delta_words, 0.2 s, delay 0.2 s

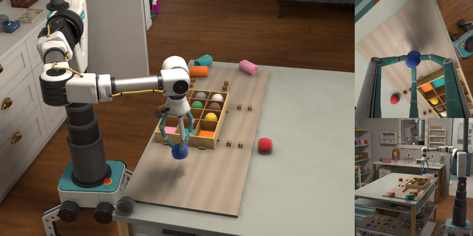R -38 1024 1346, 0 100 0, -24 0 97, 37, tips 0 -25 198, 21 12 199, -21 12 199. Base. Camera 1158, -2 56 83, 100 4 0

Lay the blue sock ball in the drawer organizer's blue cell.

R left 1 away 113 ccw 18 close 15t500509497i487493496m512493496 B500500500
